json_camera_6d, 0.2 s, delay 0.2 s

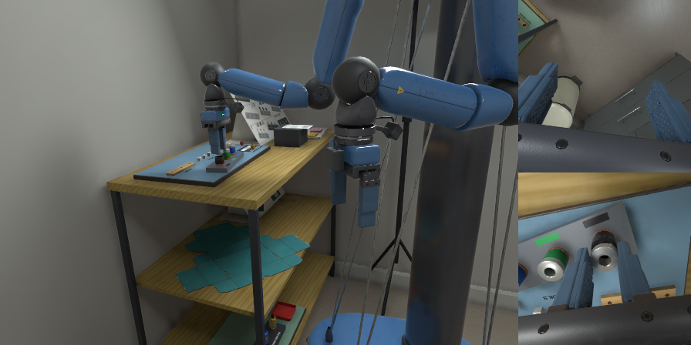R -128 -75 1108, 4 95 30, -38 29 -88, 29. L 167 64 636, 5 95 30, 24 28 -93, 94. Base. Camera 1200, -5 -95 -30
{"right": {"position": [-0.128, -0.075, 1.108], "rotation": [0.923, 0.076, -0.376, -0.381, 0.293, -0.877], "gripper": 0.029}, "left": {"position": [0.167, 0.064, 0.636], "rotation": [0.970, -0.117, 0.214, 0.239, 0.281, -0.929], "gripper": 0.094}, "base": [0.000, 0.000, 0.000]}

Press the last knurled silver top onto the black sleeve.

{"right": {"position": [-0.127, -0.073, 1.109], "rotation": [0.923, 0.076, -0.376, -0.381, 0.293, -0.877], "gripper": 0.000}, "left": {"position": [0.167, 0.064, 0.636], "rotation": [0.970, -0.117, 0.214, 0.239, 0.281, -0.929], "gripper": 0.094}, "base": [0.000, 0.000, 0.000]}
